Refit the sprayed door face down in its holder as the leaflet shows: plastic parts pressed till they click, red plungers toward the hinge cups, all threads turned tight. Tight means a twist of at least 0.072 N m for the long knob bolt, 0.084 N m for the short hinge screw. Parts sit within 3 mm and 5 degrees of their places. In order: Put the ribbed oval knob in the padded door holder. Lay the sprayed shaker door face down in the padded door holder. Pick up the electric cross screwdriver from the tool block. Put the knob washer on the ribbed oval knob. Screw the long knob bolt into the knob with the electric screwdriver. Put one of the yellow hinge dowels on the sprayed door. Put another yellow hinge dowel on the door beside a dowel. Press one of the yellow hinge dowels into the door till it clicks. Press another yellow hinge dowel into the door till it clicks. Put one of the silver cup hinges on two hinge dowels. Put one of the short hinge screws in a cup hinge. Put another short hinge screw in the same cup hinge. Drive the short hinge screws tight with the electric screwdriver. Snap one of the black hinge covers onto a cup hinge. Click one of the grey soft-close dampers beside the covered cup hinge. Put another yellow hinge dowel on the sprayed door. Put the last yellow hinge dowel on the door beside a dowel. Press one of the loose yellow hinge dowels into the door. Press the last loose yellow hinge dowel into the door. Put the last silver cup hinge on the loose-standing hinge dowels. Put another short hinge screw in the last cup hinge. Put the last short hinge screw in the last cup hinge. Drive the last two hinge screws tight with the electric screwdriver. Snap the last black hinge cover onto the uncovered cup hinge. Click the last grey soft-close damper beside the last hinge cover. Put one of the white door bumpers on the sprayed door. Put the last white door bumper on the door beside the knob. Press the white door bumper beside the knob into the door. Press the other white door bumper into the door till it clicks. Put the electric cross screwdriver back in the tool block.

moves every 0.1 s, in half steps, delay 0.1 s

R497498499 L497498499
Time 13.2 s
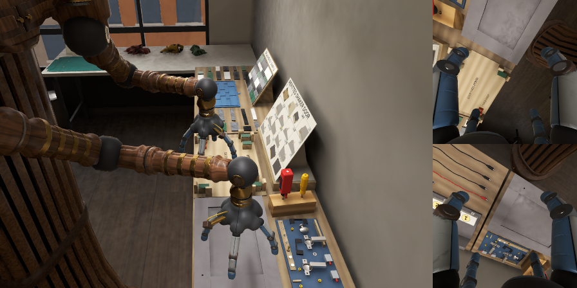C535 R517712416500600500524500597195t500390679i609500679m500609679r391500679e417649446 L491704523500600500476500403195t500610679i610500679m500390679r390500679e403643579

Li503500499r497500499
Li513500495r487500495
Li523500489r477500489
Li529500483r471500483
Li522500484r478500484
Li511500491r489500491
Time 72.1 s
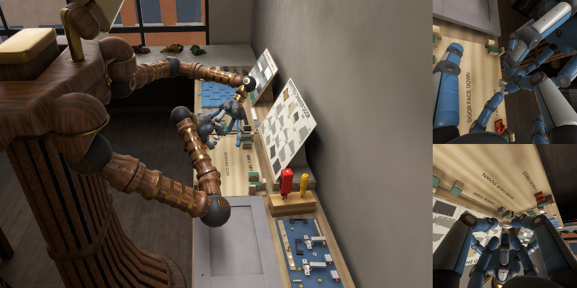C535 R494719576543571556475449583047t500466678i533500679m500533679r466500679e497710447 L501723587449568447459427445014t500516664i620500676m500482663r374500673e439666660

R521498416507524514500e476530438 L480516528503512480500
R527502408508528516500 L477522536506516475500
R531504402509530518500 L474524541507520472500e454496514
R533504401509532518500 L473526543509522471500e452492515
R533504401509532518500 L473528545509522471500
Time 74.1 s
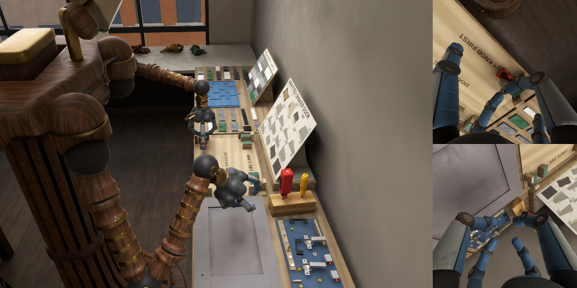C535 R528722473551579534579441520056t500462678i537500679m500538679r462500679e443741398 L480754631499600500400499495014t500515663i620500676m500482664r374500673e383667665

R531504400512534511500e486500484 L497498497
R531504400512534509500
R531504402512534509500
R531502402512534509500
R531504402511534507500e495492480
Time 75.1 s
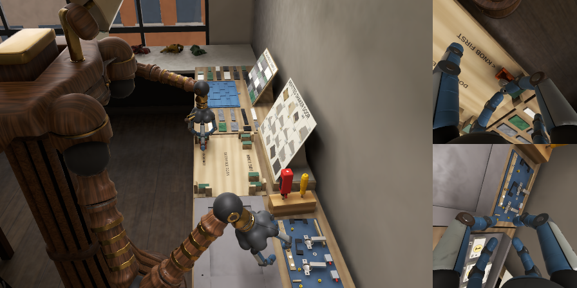C535 R546724422554582521580458458056t500462678i537500679m500538679r462500679e436740390 L480755631499600500400499495013t500515663i620500676m500482664r374500673e383667665

R503500480503506501500
hold
hold
L497514499501500497500m498510493
R499498498 L498528501
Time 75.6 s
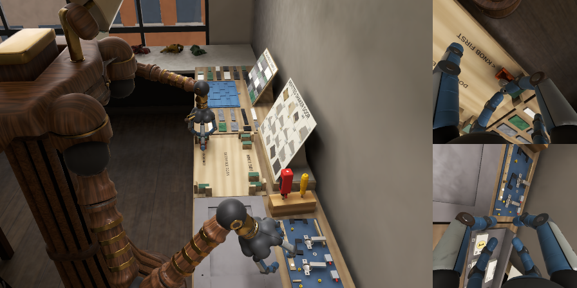C535 R548725417554582520578460452056t500462678i537500679m500538679r462500679e437739389 L480755632499600500400499495013t500515663i620500676m500482664r374500673e383667665

L498526501
L497518499
L497516497
L497514499
L497514499
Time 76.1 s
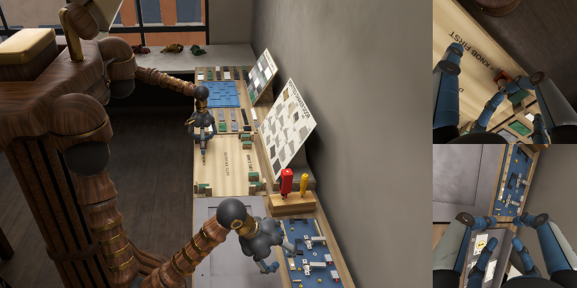C535 R548724417554582519578460453056t500462678i537500679m500538679r462500679e437739389 L480761632500600500400500495014t500515663i620500676m500482664r374500673e382671663

L497512499
L499506498
hold
hold
hold
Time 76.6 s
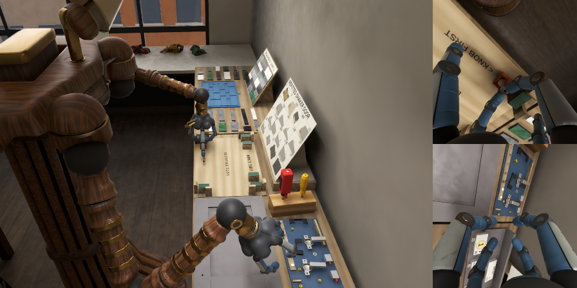C535 R548724417554582519578460453056t500462678i537500679m500538679r462500679e437739389 L480764632500600500400500495014t500515663i620500676m499482664r374500673e382673663

hold
Lt500498498m500505496r499500499
Lt500499500m500501500r499500500
Lt500501500m500499500r499500500
Lt500502500m500498500
Lt500505500i506500497m500496500r495500497
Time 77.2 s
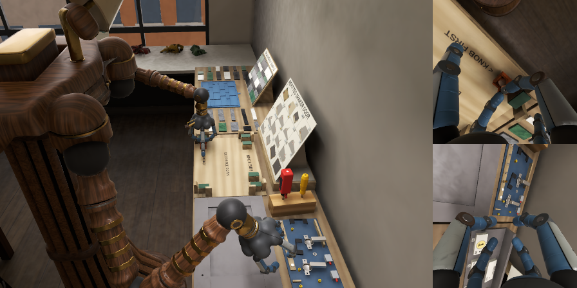C535 R548724417554582519578460453056t500462678i537500679m500538679r462500679e437739389 L480764632500600500400500495014t500516663i620500676m500482664r373500673e382673663

Lt500509500i514500491m500492500r489500492
Li517500488r490500493
Li515500489r486500489
Li512500491
Li508500494m500500499r491500493
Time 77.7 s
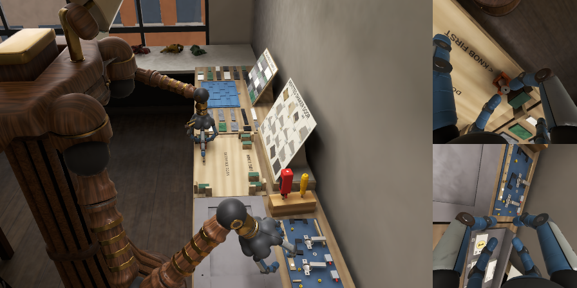C535 R548724417554582519578460453056t500462678i537500679m500538679r462500679e437739389 L480764632500600500400500495032t500525663i640500663m500474664r362500665e382673663

Lr495500496
Lr496500496
Li502500498
Lr498500498
L497486497
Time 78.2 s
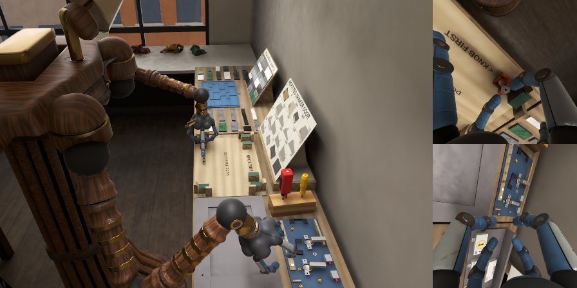C535 R548724417554582519578460453056t500462678i537500679m500538679r462500679e437739389 L480764632500600500400500495031t500525663i644500660m500475663r355500658e382673663

L497464497i503500497e505476507
L500446500499506498500t500506500m500494500
L501438502499514496500t500510502m500489504
L501442504497524492500t500513509m500484512
L502450506497530491500t500512513m500489512
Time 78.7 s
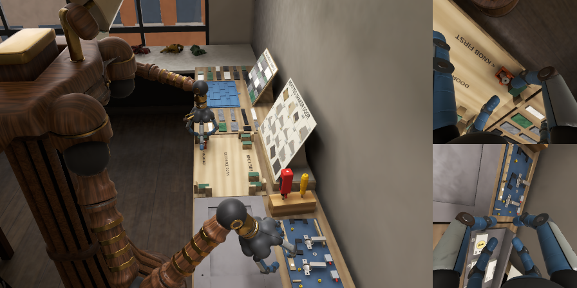C535 R548724417554582519578460453056t500462678i537500679m500538679r462500679e437739389 L480753632503600500400503503047t500533665i644500660m500467665r354500658e381666664

L504458505496532489500t500508510m500491509
L504460505498534488500
L504460505498534488500t500502501
L503460503498534488500t500501500e480452503
L504460505500534487500e490412508
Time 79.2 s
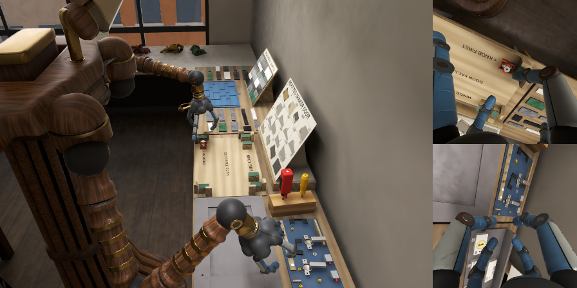C535 R548724417554582519578460453056t500462678i537500679m500538679r462500679e437739389 L482742634512599495407513534069t500544677i644500660m500455677r354500658e374659664

L504460505500534487500t500501500e496386508
L502460506499532485500e500376500
L503460508501532485500e500380494
L502460506501532485500e500388487
L503458503501534485500e507394483
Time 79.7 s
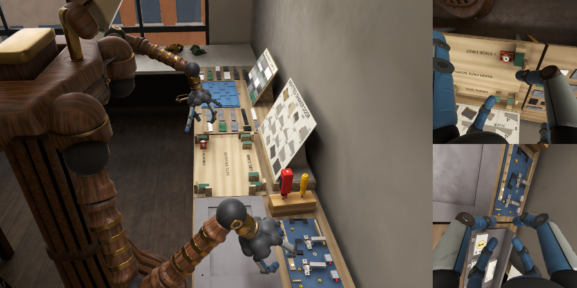C535 R548725417554582519578460453056t500462678i537500679m500538679r462500679e436739389 L484731636522597490425523561070t500545677i644500660m500455677r354500658e372630665

L502458506504534486500e510398480
L502460506503532484500e510404475
L502462506503532484500e507410472
L504460505505532483500e511418471
L503462503505530485500e512432473
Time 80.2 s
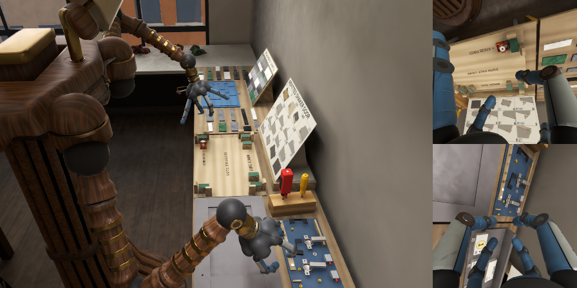C535 R548724417554582519578460453056t500462678i537500679m500538679r462500679e437739389 L485721638532594485451529582070t500545677i644500660m500455677r354500658e374602658

L501466504504526486500e510442473
L501472504504520488500e507456478
L501480502504514492500e506472487
L498488501502508495500e506482492
Le503494497
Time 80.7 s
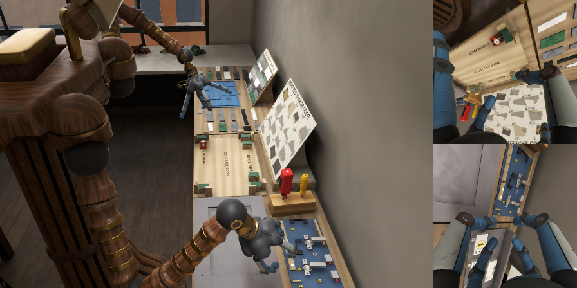C535 R548724417554582519578460453056t500462678i537500679m500538679r462500679e437739389 L487713639538591482472530591070t500545677i644500660m500455677r354500658e376587652

hold
hold
Lt500500501
Lt500509504i499500501m500491504r505500504
Lt500528507i487500509m500470507r516500512
Lt500549504i474500516m500450504r528500518
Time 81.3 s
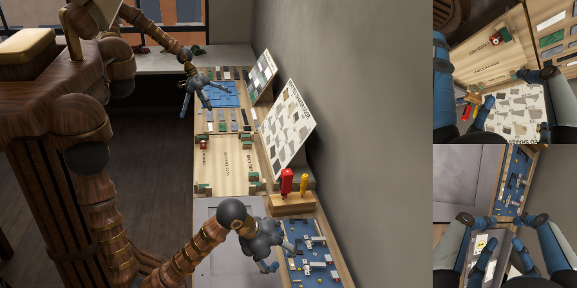C535 R548724417554582519578460453056t500462678i537500679m500538679r462500679e437739389 L487713639538591482472530591082t500551680i642500661m500449680r357500660e376586651

Lt500547498i471500515m501448497r529500516
Lt500533495m501465495r520500510
Li490500504m500483496r510500504
Lt500507498
L499498498500502500500t500503499
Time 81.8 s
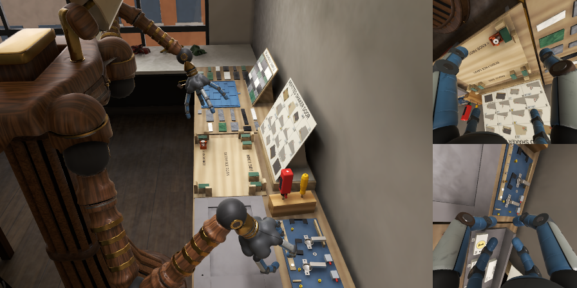C535 R548724417554582519578460453056t500462678i537500679m500538679r462500679e437739389 L487713639538591482472530591195t500608680i611500678m500391680r389500679e376586651

Lt500501499
hold
B497504498
B492510495
B486517492
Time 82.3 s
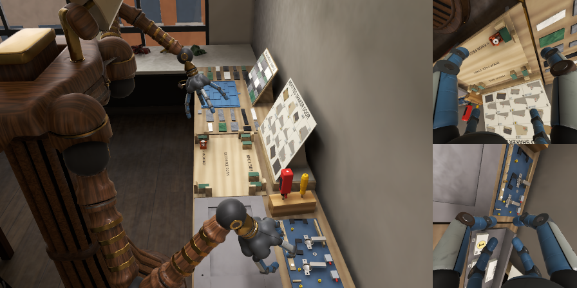C535 R547725417554582519578460452056t500462678i537500679m500538679r462500679e436739389 L487713639538591482473529592195t500610679i610500679m500390679r390500679e376587652

B480523489
B474530486
B469535483
B466540480
B463545478
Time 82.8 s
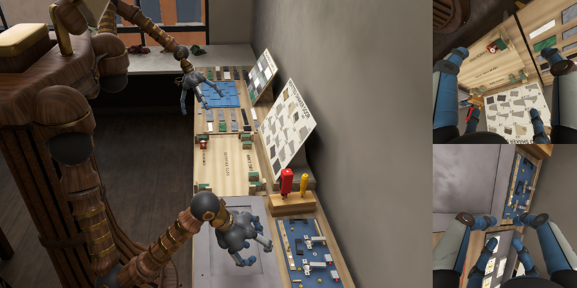C535 R528724424555582517575460448056t500462678i537500679m500538679r462500679e418739400 L480713648537591480478530593195t500610679i610500679m500390679r390500679e370587665

B460548477
L498500501 B458550476
B456552475
B456554474
B456553474
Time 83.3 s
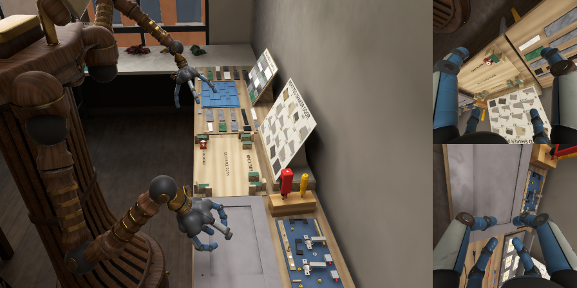C535 R498724437556582511570460442056t500462678i537500679m500538679r462500679e387739423 L470713666535591476487530595195t500610679i610500679m500390679r390500679e363587692

B457551475
B459549476
B462546478
B465542480
B468537482
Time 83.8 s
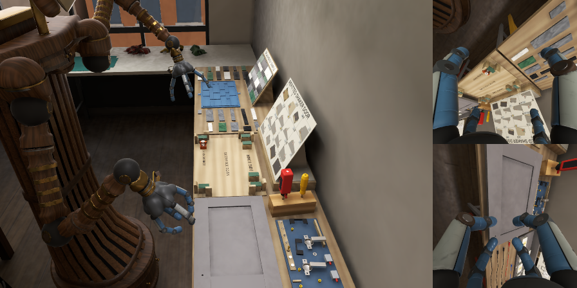C535 R469724454557582506565460435056t500462678i537500679m500538679r462500679e356739450 L461713684533591473495530595195t500610679i610500679m500390679r390500679e358587720

B473532484
B478526487
B483519490
R499502496500500500500 B489512494
B495506497
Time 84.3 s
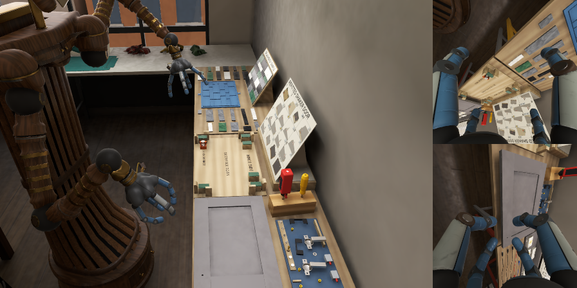C535 R453724464557582503561459432056t500462678i537500679m500538679r462500679e339739468 L457713694531591471500530595195t500610679i610500679m500390679r390500679e356586736

hold
hold
hold
hold
hold
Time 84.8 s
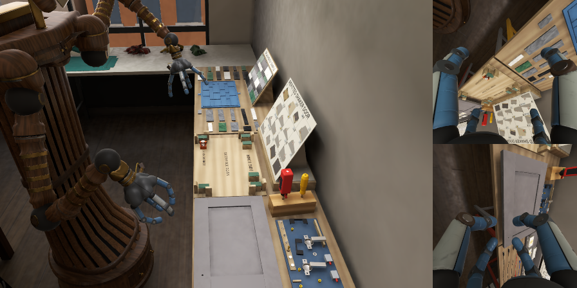C535 R452725463557582503561460432056t500462678i537500679m500538679r462500679e337739469 L458713693531591472501530596195t500610679i610500679m500390679r390500679e356587738

hold
hold
hold
R503520497501500491500
R507542495500500483500
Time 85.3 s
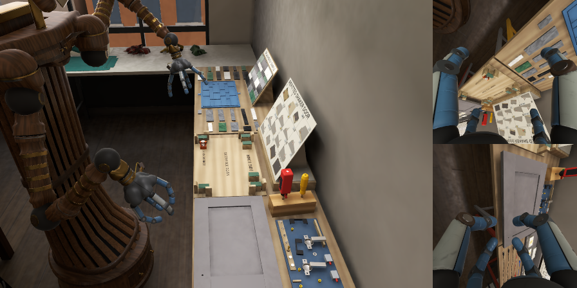C535 R452725464558581503561459432056t500462678i537500679m500538679r462500679e337739469 L457713694531591472501530595195t500610679i610500679m500390679r390500679e355587738

R507554495501500478500
R509558495500500477500
R511560494500502477500
R513560493500502477500
R513560495500502475500
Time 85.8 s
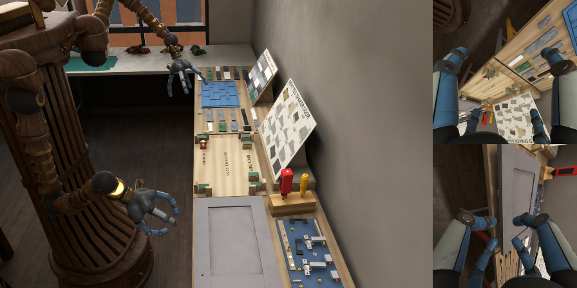C535 R456740463573568504552449432056t500462678i537500679m500538679r462500679e331751498 L457713694531591472501530595195t500610679i610500679m500390679r390500679e355587738

R513564493500502475500
R516576492500500470500
R523586494501500468500
R539574497500502477500
R554550498500502489500
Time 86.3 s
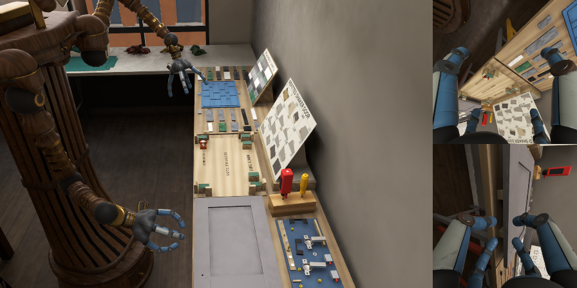C535 R463759462588547505537438431056t500462678i537500679m500538679r462500679e335753532 L457713694531591472501530595195t500610679i610500679m500390679r390500679e355586738

R555524500501502496500
R546510499
R543502502
R543498502
R539496501
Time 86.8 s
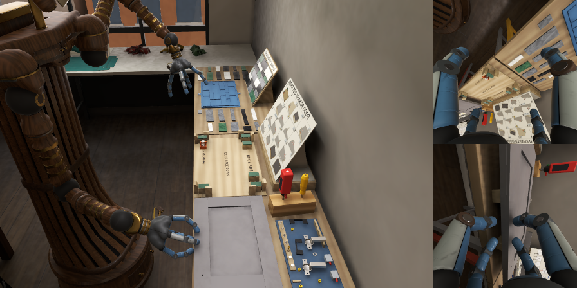C535 R477764462590544504534437431056t500462678i537500679m500538679r462500679e333753522 L457713694531591472501530595195t500610679i610500679m500390679r390500679e355586738

R532496500
R517498500
hold
R498498501
hold
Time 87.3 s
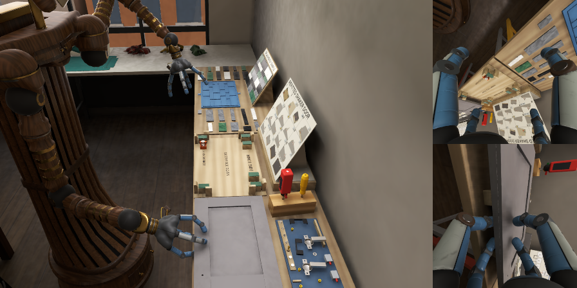C535 R483764462590544504534437431056t500462678i537500679m500538679r462500679e332753512 L457713694531591472501530595195t500610679i610500679m500390679r390500679e355587738

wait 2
Rt500504500i495500500m500496500r505500500
hold
Rt500504500i495500500m500496500r505500500
Rt500504500i495500500m500495500r505500500
Rt500504500i495500500r505500500
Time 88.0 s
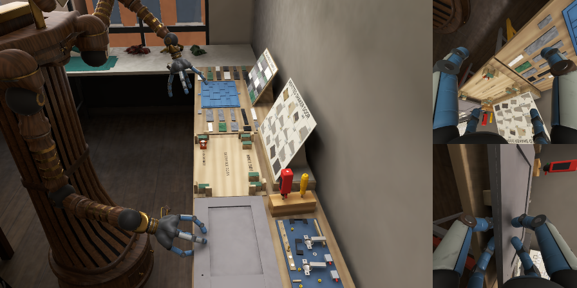C535 R483764462590544504534437431048t500466679i533500679m500534679r466500679e332753512 L457713694531591472501530595195t500610679i610500679m500390679r390500679e355587738

Rt500499500i495500500m500495500r505500500
Ri494500500m500495500r505500500
Ri499500500m500495500r500500499
Rm500498500
Rt500511496i483500492m500486493r517501492
Rt500521490i469500482m500471483r532501483
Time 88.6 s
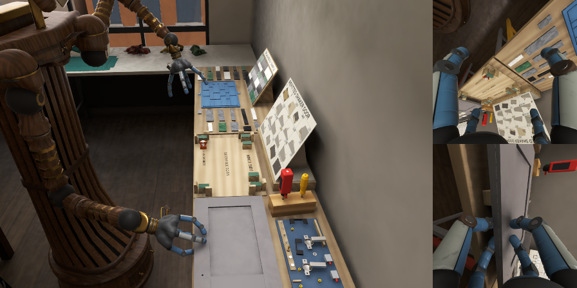C535 R483764462590544504534437431042t500466679i528500680m500528679r470499679e332753512 L457713694531591472501530595195t500610679i610500679m500390679r390500679e355587738

Rt500527484i460499472m499462473r541501473
Ri465494476m495467477r537505475
Ri472488481m490473482r534509477
Rt500524486i472487480m489473482r533511477
Ri472486481
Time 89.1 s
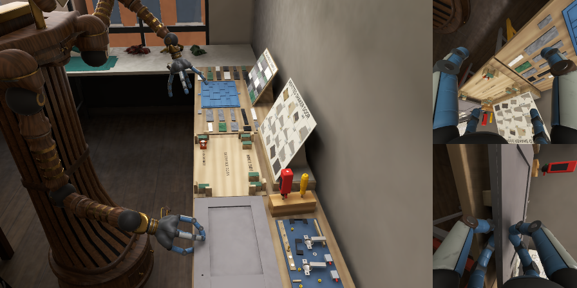C535 R483764462591542504533435431027t500472676i518508675m507519674r478493676e332753513 L457713694531591472501530595195t500610679i610500679m500390679r390500679e355587738

Ri472485481m488473482r533512477
Ri472483480m487473482r533513476
hold
R495498498i472481481m486474483r534514476
hold
Rt501525486i472479481m484474483r534516475
Rt501525485i473478480
Rt501525485i473477480m483474482r535517474
R496496499501500508500t501525485i473475481r535518474
R497480499500500513500t501525485i473474480m482475482r535518473
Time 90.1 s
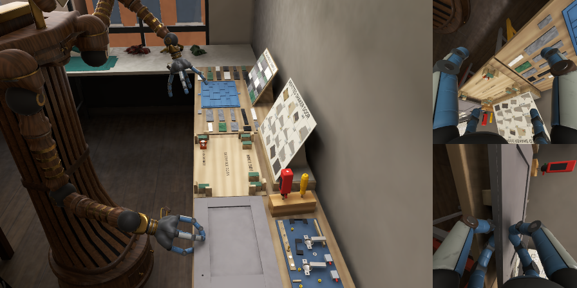C535 R483764462591541504532435431027t500472676i518508675m507519674r478494676e332753514 L457713694531591472501530595195t500610679i610500679m500390679r390500679e355587738

R500458500500500519500
R506438500501500527500t501525485m480475483r535520473
R513424500502500529500t501525485r536520472
R519418500502500529500t501525485m479475482r535521473e538452343
R523416500500498530500t501524485e556438345
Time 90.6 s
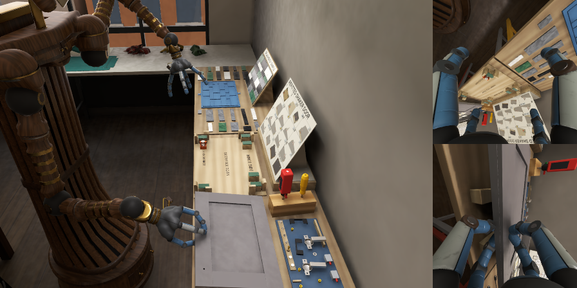C535 R485752462585553503540440431026t500473676i518508675m507519675r479495676e334750495 L457713694531591472501530595195t500610679i610500679m500390679r390500679e355587738

R528420501500498530500t501523485m478474481e573426358
R532422501499500528500t501523486r534521474e584418377
R539424501499500528500t501522486m477473481e596408392
R545424501499498528500t501522486i474474480m477473480r534521474e607398407
R551422501500498530500t502521487e615390424
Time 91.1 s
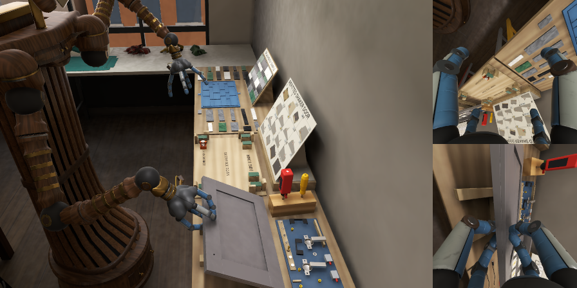C535 R494733462570572503554451431024t500475675i518507675m506519675r479497676e353731462 L458713694531591472501530595195t500610679i610500679m500390679r390500679e355587738

R556426502500500530500t502521487m477472479e620384443
R562428502500500530500t502520487m477472479e623378463
R566432502500500530500t502520487e621376483
R568436501497498529500t502520487e619376501
R571444503497498529500t502520487e617376520
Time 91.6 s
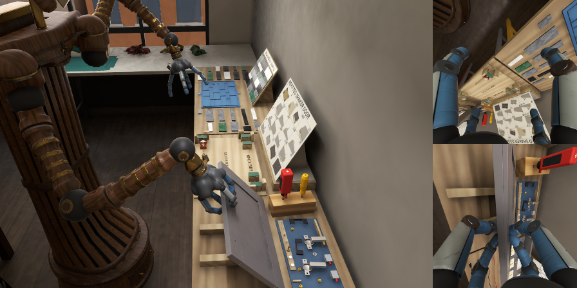C535 R511715463548587503565466432024t500476674i518506675m504520676r479498675e384701449 L458713694531591472501530596195t500610679i610500679m500390679r390500679e355586738

R566442502499500528500t502519487m478472478e612374535
R553434505499500528500t502519488e603372546
R531424510497498529500t500518489i470495478m496470478r532502478e591374555
R508416516498498530500e577382562
R487412524497496529500e565388558
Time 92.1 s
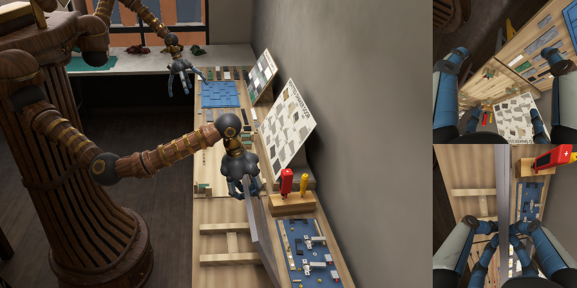C535 R527702465523597501572484433023t500477674i518505675m504519676r480498675e412668459 L458713694531591472501530596195t500610679i610500679m500390679r390500679e354586738

R471416538497490527500r526508482
R461426552497484520500
R460444561498476513500t500515491i471491478m495473480r524515483e512458515
R462462560500468506500e499466492
R462478549501466504500t500516491i472487480m500472481r526519483e492480484
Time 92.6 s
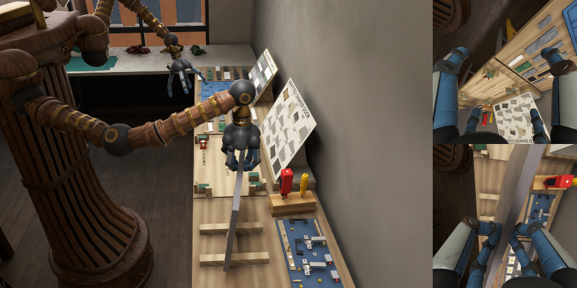C535 R520684478501600500582499442016t500480673i514509673m501516674r485488673e421650468 L457713694531591472501530595195t500610679i610500679m500390679r390500679e354586738

R464490542501466502500m502473481r527521481e490488482
R465492540503464501500t500517490i473485481m503472481r528522480e490484482
R465490538503464501500i471485479m502471480r528523479e492478484
R467492539503464501500t500517490i469484478m501470479e493478487
R470492540503466501500i469484477r527523480e495478491
